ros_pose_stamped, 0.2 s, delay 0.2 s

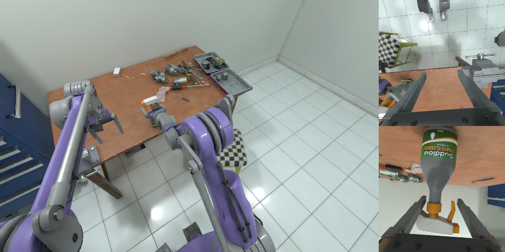R 681 -200 161, 94 0 -34, 0 100 0, 80. L 528 32 242, 0 0 -100, 0 100 0, 80. Camera 21 -40 817, 51 -33 -79, -54 -84 0
right_pose: {position: {x: 0.6806, y: -0.1997, z: 0.1614}, orientation: {x: -0.001, y: 0.819, z: 0.000, w: 0.574}}
right_gripper: {position: 0.0797}
left_pose: {position: {x: 0.5279, y: 0.0320, z: 0.2416}, orientation: {x: 0.000, y: 1.000, z: 0.000, w: 0.000}}
left_gripper: {position: 0.0800}

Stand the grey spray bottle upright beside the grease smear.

right_pose: {position: {x: 0.6805, y: -0.2057, z: 0.1396}, orientation: {x: -0.001, y: 0.819, z: 0.000, w: 0.574}}
left_pose: {position: {x: 0.5279, y: 0.0321, z: 0.2416}, orientation: {x: 0.000, y: 1.000, z: 0.000, w: 0.000}}
